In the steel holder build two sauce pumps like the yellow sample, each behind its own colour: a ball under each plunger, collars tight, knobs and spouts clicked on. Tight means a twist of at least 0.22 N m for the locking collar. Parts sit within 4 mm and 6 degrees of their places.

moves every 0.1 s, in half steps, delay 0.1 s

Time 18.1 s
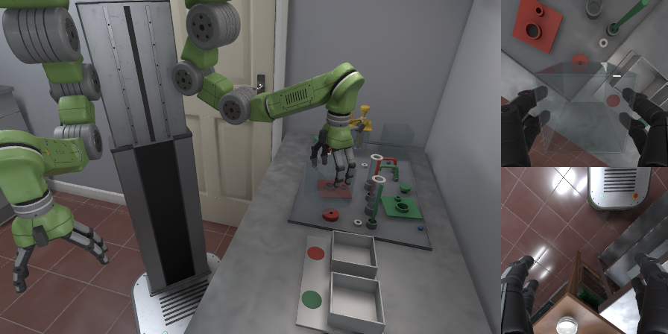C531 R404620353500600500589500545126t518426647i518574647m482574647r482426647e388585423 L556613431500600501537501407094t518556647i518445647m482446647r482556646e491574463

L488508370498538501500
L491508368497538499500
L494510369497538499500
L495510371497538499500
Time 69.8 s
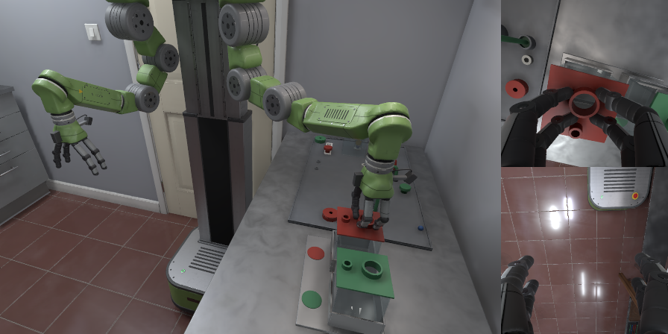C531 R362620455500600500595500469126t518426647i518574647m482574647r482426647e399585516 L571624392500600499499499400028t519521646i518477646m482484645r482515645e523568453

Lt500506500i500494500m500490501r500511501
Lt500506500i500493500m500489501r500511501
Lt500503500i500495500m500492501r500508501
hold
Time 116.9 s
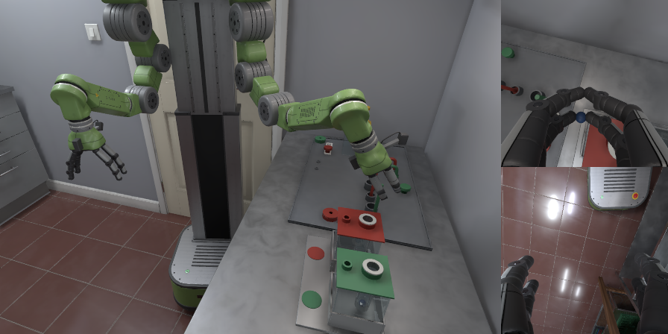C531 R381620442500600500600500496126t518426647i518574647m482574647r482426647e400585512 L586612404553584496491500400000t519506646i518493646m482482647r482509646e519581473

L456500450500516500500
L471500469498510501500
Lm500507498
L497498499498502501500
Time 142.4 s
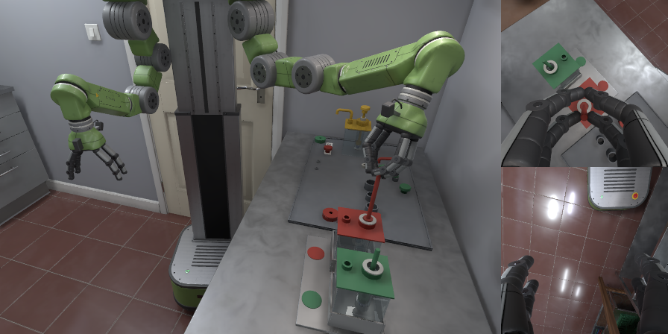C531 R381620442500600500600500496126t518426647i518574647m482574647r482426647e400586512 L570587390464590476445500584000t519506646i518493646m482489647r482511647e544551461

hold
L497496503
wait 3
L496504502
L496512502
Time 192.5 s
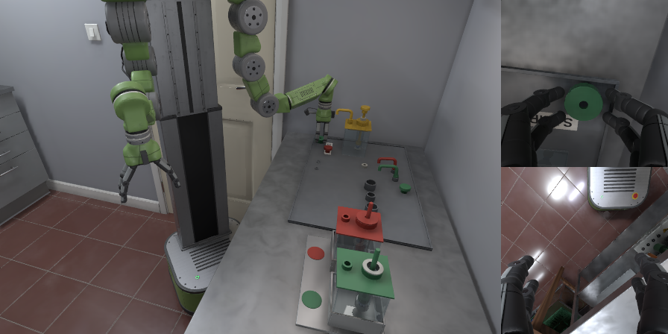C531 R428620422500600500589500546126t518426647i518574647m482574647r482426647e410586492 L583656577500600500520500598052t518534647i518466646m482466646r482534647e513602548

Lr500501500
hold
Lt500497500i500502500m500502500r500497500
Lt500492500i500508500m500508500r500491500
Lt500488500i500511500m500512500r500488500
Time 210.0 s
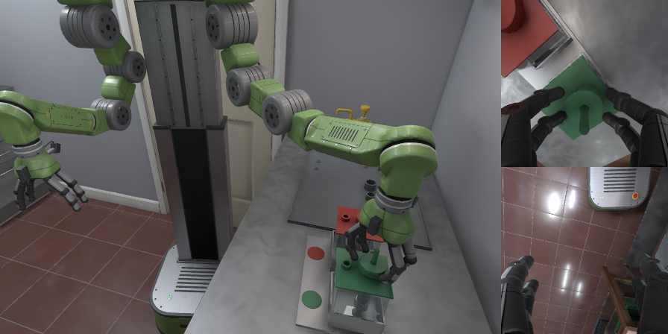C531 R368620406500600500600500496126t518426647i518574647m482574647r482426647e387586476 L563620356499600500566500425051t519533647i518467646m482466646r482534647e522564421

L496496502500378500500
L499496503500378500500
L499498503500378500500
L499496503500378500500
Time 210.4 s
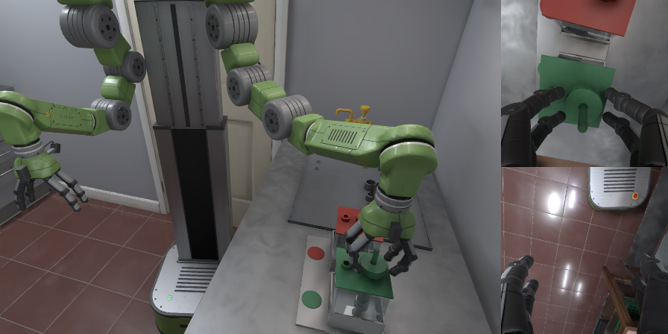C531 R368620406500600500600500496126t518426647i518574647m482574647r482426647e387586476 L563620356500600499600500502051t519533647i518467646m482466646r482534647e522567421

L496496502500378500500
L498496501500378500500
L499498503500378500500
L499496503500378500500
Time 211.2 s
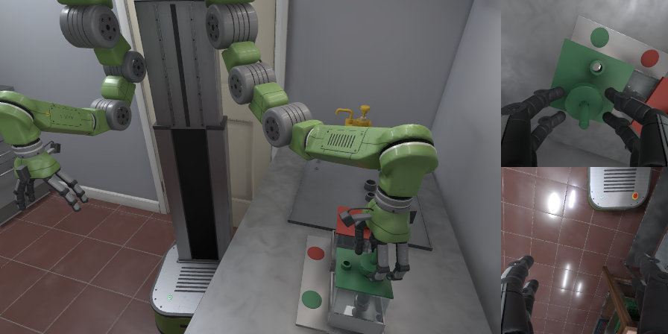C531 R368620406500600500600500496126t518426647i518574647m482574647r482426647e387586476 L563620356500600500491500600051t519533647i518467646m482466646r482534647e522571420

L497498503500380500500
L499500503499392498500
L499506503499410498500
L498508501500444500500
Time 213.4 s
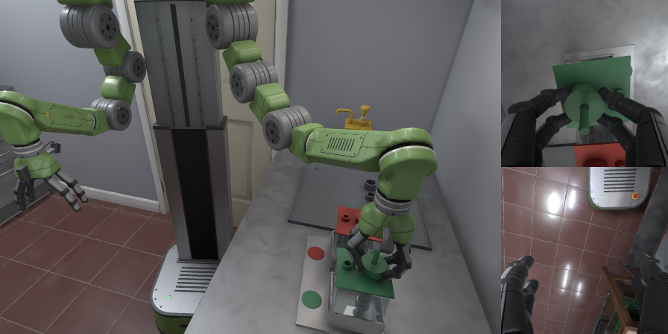C531 R368620406500600500600500496126t518426647i518574647m482574647r482426647e387586476 L563621356500600501409500542034t519524646i518475646m482477646r482524646e522573419

L497504503500598500500
L497502503501614497500t499479491i500532486m500528488r500471487
L497502503501620497500t499476490i500536483m500531486r500467485
L497502503500620500500t499474488i500539480m500535483r500464482
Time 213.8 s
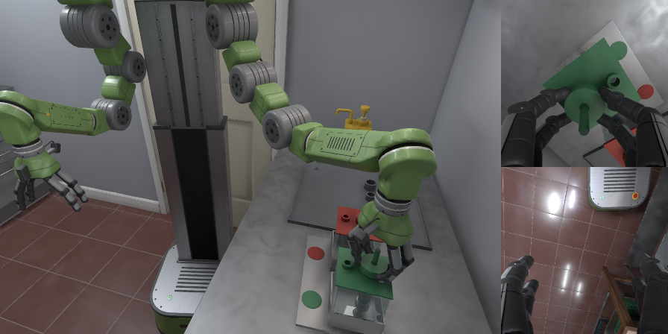C531 R368620406500600500600500496126t518426647i518574647m482574647r482426647e387586476 L563622356501600500442500582034t519524646i518474646m482477646r482523646e522573420

L497502503501622502500
L497502503500622500500
L495502504500620500500t499475489i500539481
L495502504500620500500
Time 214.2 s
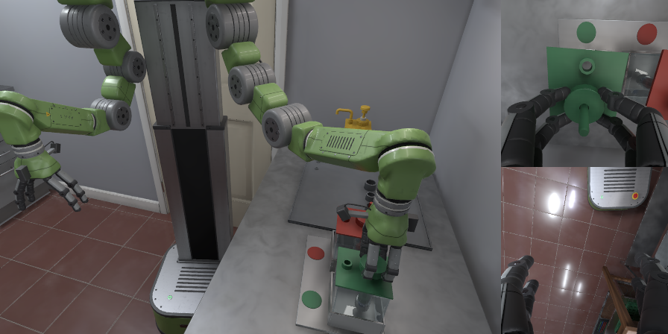C531 R368620406500600500600500496126t518426647i518574647m482574647r482426647e387586476 L563622355501600499535501594033t520523645i518474646m482477645r482523645e522572420

L497502503502620499500
L497502503502622499500
L498502505500622500500
L498502505500622500500
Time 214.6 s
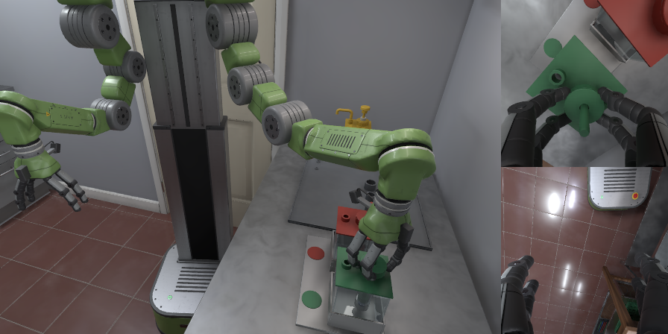C531 R368620406500600500600500496126t518426647i518574647m482574647r482426647e387586476 L563622355500600499589500545033t520523645i518475646m482477645r482523645e522570420

L498502505500620500500
L498502505500620500500
L500502504500620500500
L500502504500620500500
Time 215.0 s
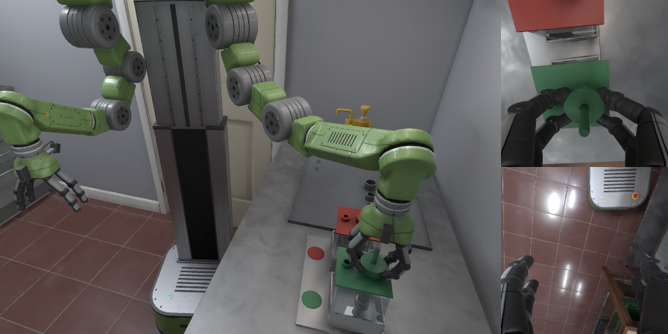C531 R368620406500600500600500496126t518426647i518574647m482574647r482426647e387586476 L563622355499600499592501462033t520523645i518475646m482478645r482523645e522568420

L500502504500622500500
L500502504500622500500
L500502504498620501500
L500502504498620501500
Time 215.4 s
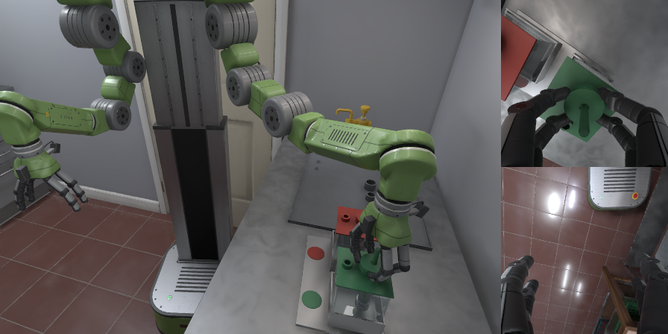C531 R368620406500600500600500496126t518426647i518574647m482574647r482426647e387586476 L563622356499600500531501405033t520523645i518475646m482478645r482523645e522565420

L502500504500620500500t498475489i501539481m501534484r501465483
L501502502500614500500
L501502502500600500500i501539481m501534484r501465483
L499500503500574500500i501539481m501534484r501465483
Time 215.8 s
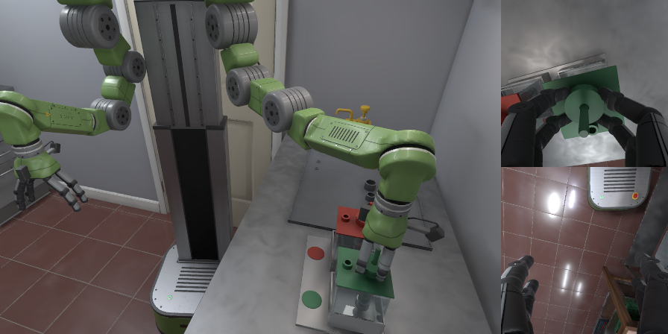C531 R368620406500600500600500496126t518426647i518574647m482574647r482426647e387586475 L563622356499600501441500419033t519523645i518475646m482477645r482523645e522562420

L499500503500540500500i501539481m501534484r501465483
Lt499476490i501537482m501532485r501467484
Lt499482494i501529489m501524491r501475490
Lt499480492i501533486m501527489r501472488
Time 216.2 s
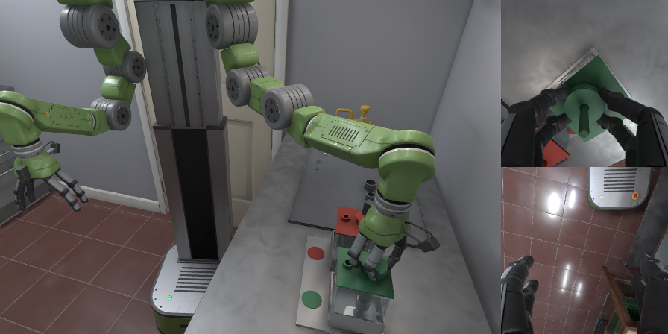C531 R368620406500600500600500496126t518426647i518574647m482574647r482426647e387586475 L563622356500600501417500444033t519524645i518475646m482477645r482523645e522560420

Lt499487496i501521493m501517494r501482494
Lt500498499i500504499m500503499r500497499
Lt500501500i500499500m500499500r500501500
Lt500501500i500499500m500499500
Lt500501500i500499500m500499500r500501500
Lt500502500i500499500m500498500r500501500
Lt499507500i500494500m500493500r500507500
Lt499508500i500493500m500491500r500509500
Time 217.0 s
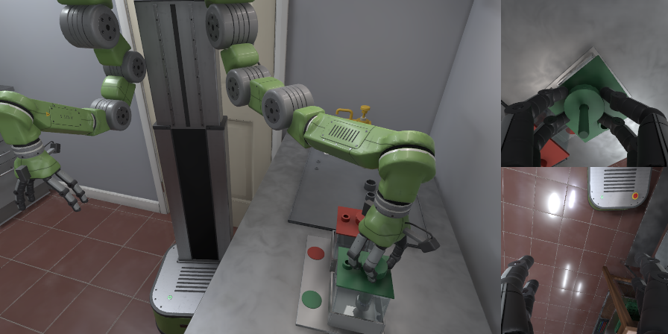C531 R368620406500600500600500496126t518426647i518574647m482574647r482426647e387586475 L563623356499600501417500444041t520527646i518471646m482474646r482526646e522560420

Lt499505500i500496500m500494500r500507500
Lr500503500
L497496503500488500500t500500501m500500501r500500501
L497490503499460498500
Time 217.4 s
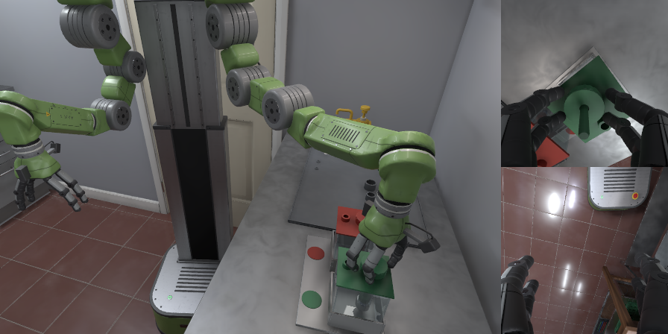C531 R368620406500600500600500496126t518426647i518574647m482574647r482426647e387586476 L563623356499600501418500443052t518534646i518466646m482467646r482534646e522560420

L499488503497428499500
L498490501497402499500
L498496501500386500500
L498496501500382500500
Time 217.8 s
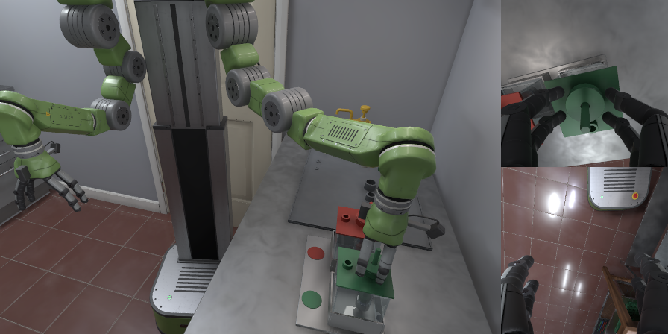C531 R368620406500600500600500496126t518426647i518574647m482574647r482426647e387586476 L563621356500600500450500413052t519534647i518466646m482467647r482533647e521563421

L499496503500380500500
L497496503500380500500
L497496503500378500500
L499496503500378500500
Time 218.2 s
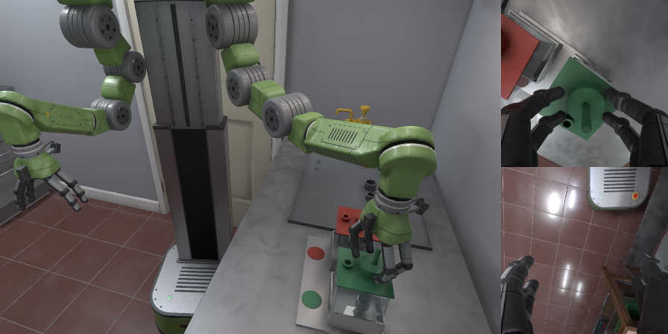C531 R368620406500600500600500496126t518426647i518574647m482574647r482426647e387586476 L563621356499600500542500409052t519534647i518466646m482467647r482533647e522566421

L498496501500380500500
L498498501500380500500
L499498503500380500500
L499496503500380500500
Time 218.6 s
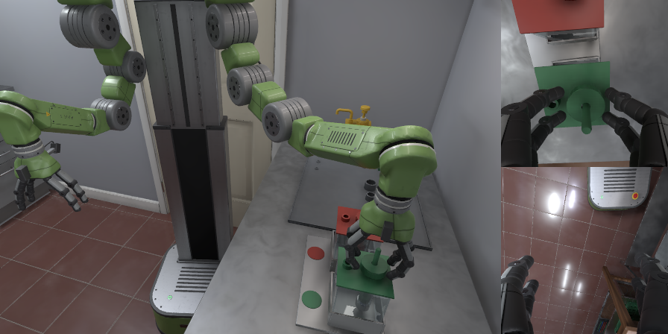C531 R368620406500600500600500496126t518426647i518574647m482574647r482426647e387586476 L563621356500600500593500463052t519534647i518466646m482467647r482533647e522569420

L499496503500378500500
L497498503500378500500
L496498502500380500500
L498496501500380500500
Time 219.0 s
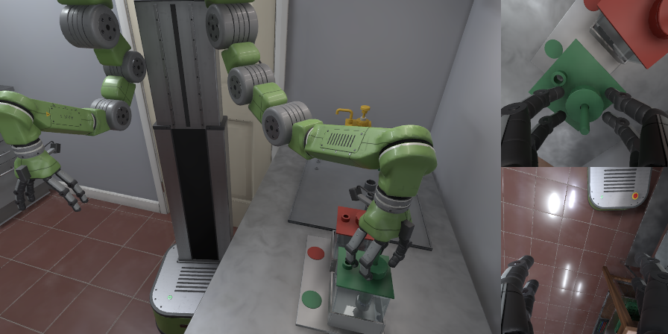C531 R368620406500600500600500496126t518426647i518574647m482574647r482426647e387586476 L563621356500600500583500556052t519534647i518466646m482467647r482533647e522571420

L499496503500380500500
L497498503500380500500
L498498501500380500500
L498498501500380500500
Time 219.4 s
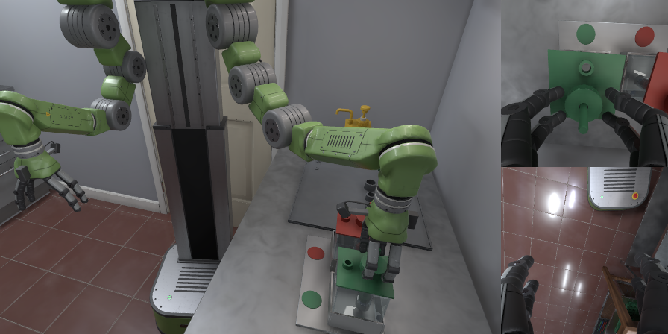C531 R368620406500600500600500496126t518426647i518574647m482574647r482426647e387586476 L563620356500600500513500599052t519534647i518466646m482467647r482533647e522573420

L499496503500380500500
L497496503500380500500
L497498503499384498500
L499504503499400498500
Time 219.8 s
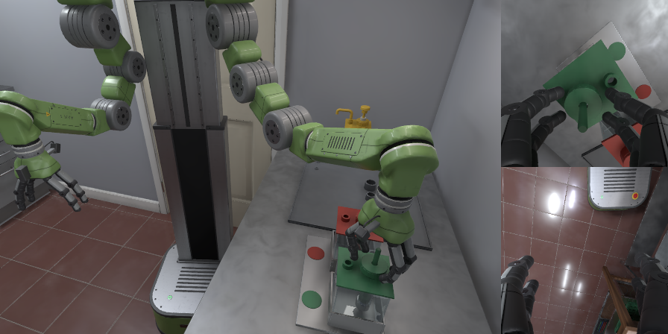C531 R368620406500600500600500496126t518426647i518574647m482574647r482426647e387586476 L563620356500600501434500575052t519534647i518466646m482467647r482533647e522573419

L499508503500426500500
L499504503500462500500
L496500502
hold
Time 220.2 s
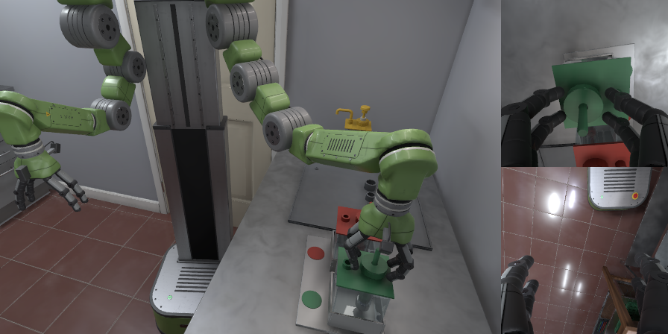C531 R368620406500600500600500496126t518426647i518574647m482574647r482426647e387586476 L563622356500600501408500539052t519534647i518466646m482467647r482533647e522574419

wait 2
L499498503
hold
L498496501
hold
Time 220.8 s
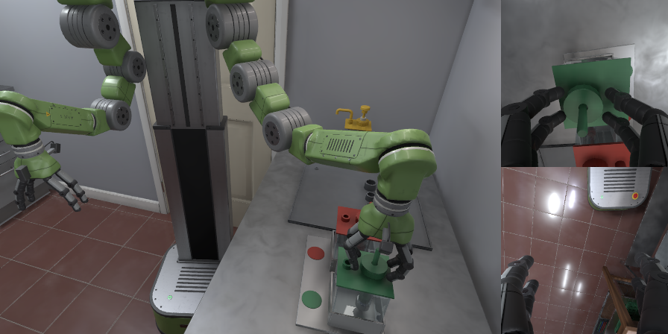C531 R368620406500600500600500496126t518426647i518574647m482574647r482426647e387586476 L563622356500600501408500540052t519534647i518466646m482467647r482533647e522574419

hold
L497498503
Lt500498500i500501500m500502500r500498500
Lt500492500i500507500m500508500r500492500
Lt500488500i500512500m500512500r500488500
Lt500488500i500512500m500512500r500488500
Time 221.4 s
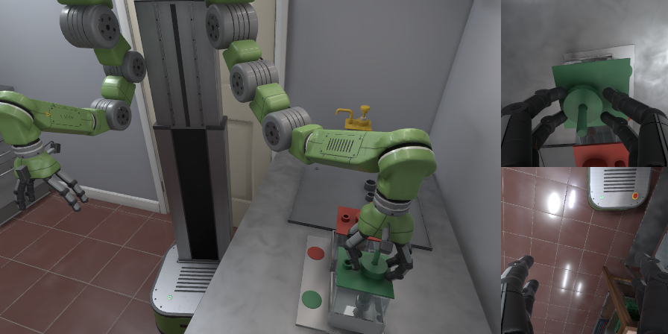C531 R368620406500600500600500496126t518426647i518574647m482574647r482426647e387586476 L563622356500600501408500540043t519528647i518470646m482471647r482529647e522574419

Lt500500499i500506500m500499500r500498500
Lt500491496i500512496m500514495r500487495
Lt500480492i500527489m500529487r500472488
Lt500470487i500539480m500541479r500460479
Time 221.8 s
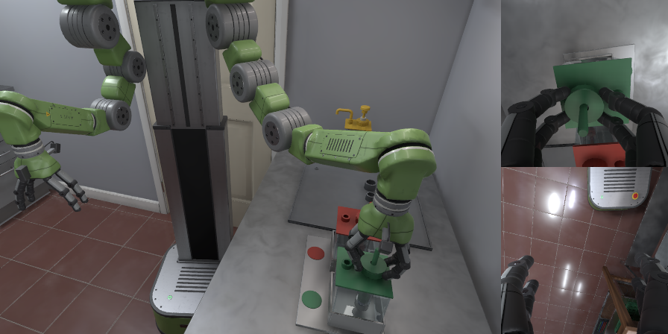C531 R368620406500600500600500496126t518426647i518574647m482574647r482426647e387586476 L563622356500600501408500540034t519524646i518475647m482475647r482524647e522574419

Lt499472488i500538481
Lt499473488m500538481
hold
L499500503500524500500
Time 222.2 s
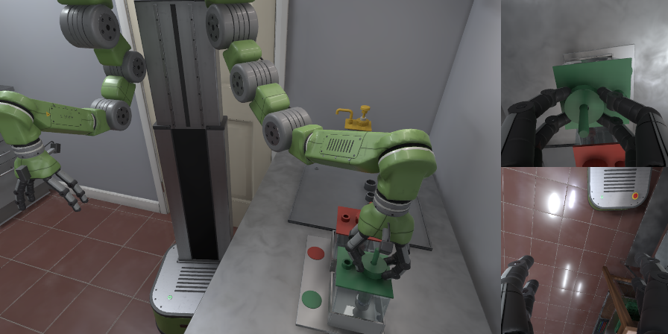C531 R368620406500600500600500496126t518426647i518574647m482574647r482426647e387586476 L563622356500600501408500540031t519523646i518475646m482476646r482523646e522574419

L498502501500556500500
L497502503502588499500
L497502503502608499500
L497502503500616500500
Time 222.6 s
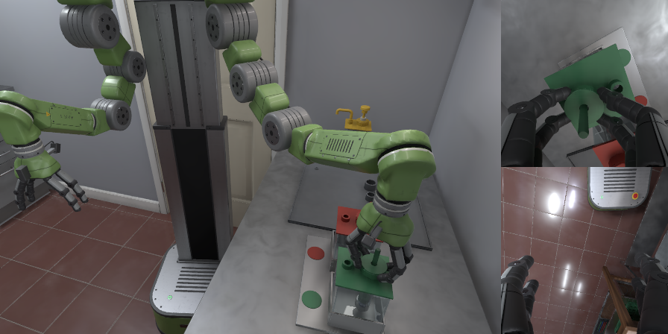C531 R368620406500600500600500496126t518426647i518574647m482574647r482426647e387586476 L563622356501600501435500576031t519522646i518475646m482476646r482523646e522574419

L497502503500620500500
L497502503500622500500
L497502503500622500500e499492503
L497502503500620500500
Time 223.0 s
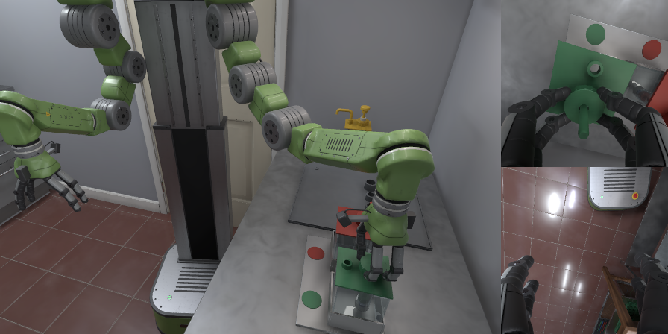C531 R368620406500600500600500496126t518426647i518574647m482574647r482426647e387586476 L563622356501600499514500599031t519522646i518475646m482476646r482523646e521574420

L498502505500622500500
L498502505500622500500
L497502503499620498500
L497502503499620498500
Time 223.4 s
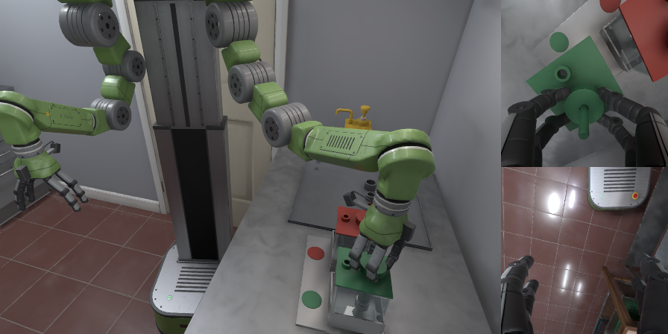C531 R368620406500600500600500496126t518426647i518574647m482574647r482426647e387585476 L563622356500600499584501554031t519522646i518475646m482476646r482523646e522572421

L498502505500620500500
L498502505500620500500
L498502505500620500500
L498502505500622500500
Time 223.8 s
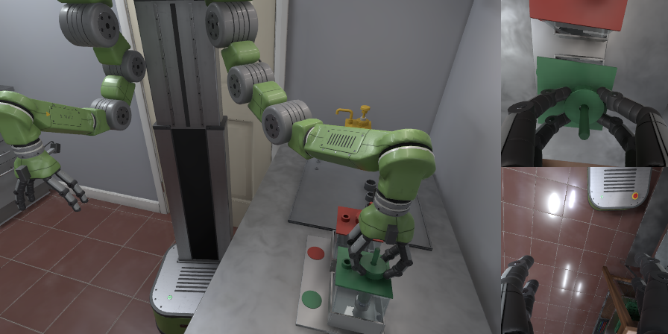C531 R368620406500600500600500496126t518426647i518574647m482574647r482426647e387585476 L563622356499600499596500472031t519522646i518475646m482476646r482523646e522570421

L498502505500622500500
L500502504500620500500
L500502504500620500500
L500502504500620500500
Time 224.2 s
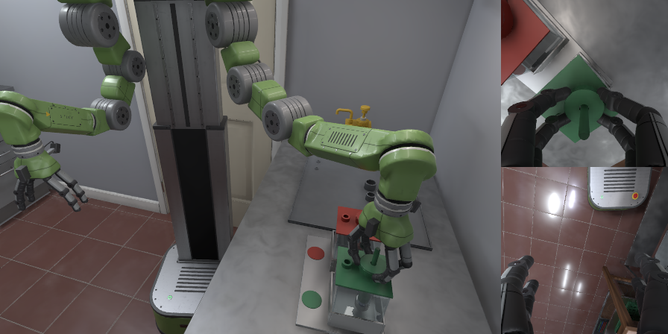C531 R368620406500600500600500496126t518426647i518574647m482574647r482426647e387585476 L563623356499600500541500409031t519522646i518475646m482476646r482523646e522568421

L500502504500622500500
Re499502498 L500502504500622500500e499478498
L500502504500620500500
L500502504500608500500
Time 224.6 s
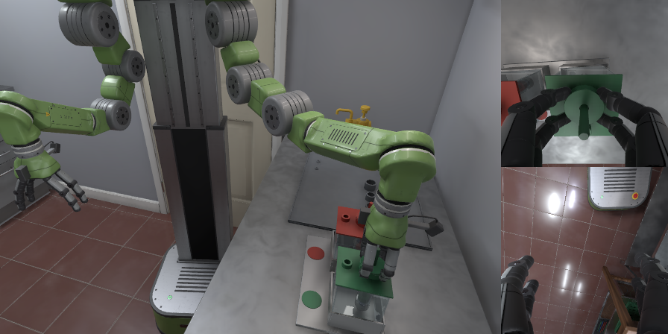C531 R368620406500600500600500496126t518426647i518574647m482574647r482426647e387586476 L563623356499600501467500405031t519522646i518475646m482476646r482523646e522564420

L500502504500590500500
L499502503500556500500
hold
L499502503501504502500i501538481m501538481r501462481
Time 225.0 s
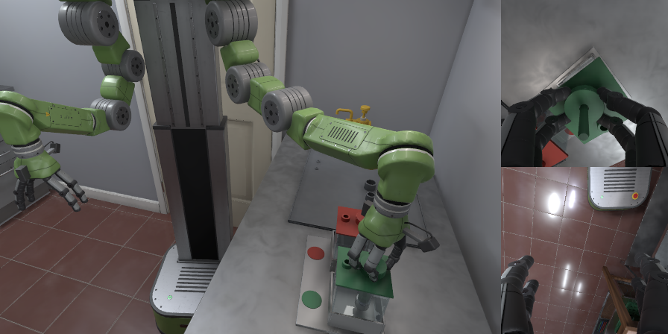C531 R368620406500600500600500496126t518426647i518574647m482574647r482426647e387586476 L563623356500600501417500444031t519522646i518475646m482476646r482523646e521562421

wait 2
Lt499478491i501533485m501533485r501467485
Lt499490497i501515496m501515496r501485496
Lt500501500i500500501m500500501r500500501
Lt500501500i500499500m500499500r500501500
Lt500501500i500499500m500499500r500501500
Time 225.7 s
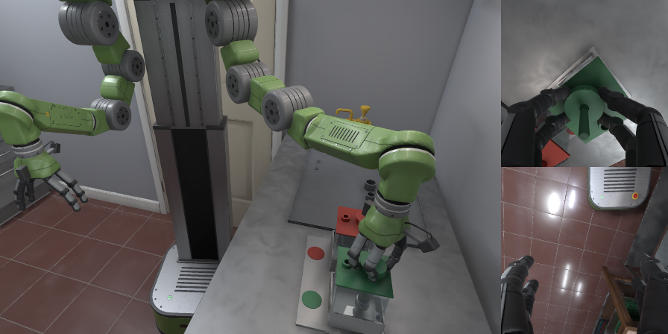C531 R368620406500600500600500496126t518426647i518574647m482574647r482426647e387586475 L563623356499600501417500445034t519524646i518474646m482475647r482525647e522561420

L499502503t500501499i500499499m500499499r500501499
Lt500504500i500497500m500496500r500504500
Lt499508500i500493500m500492500r500508500
L499496503t499508501
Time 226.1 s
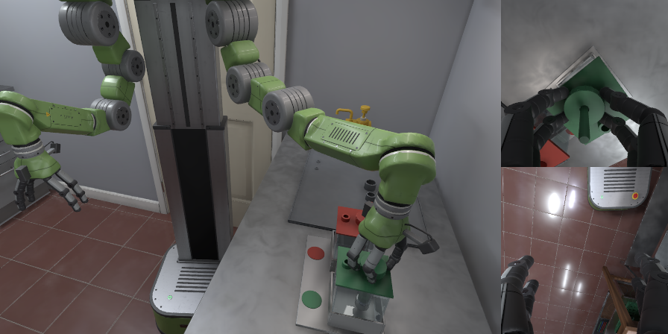C531 R368620406500600500600500496126t518426647i518574647m482574647r482426647e387586475 L563623356499600501417500444041t520528646i518471646m482472646r482528646e522562420

Lt499504500i500497500m500496500r500504500
L499496503499498498500t500501500
L499492503499476498500
L498488501499448498500
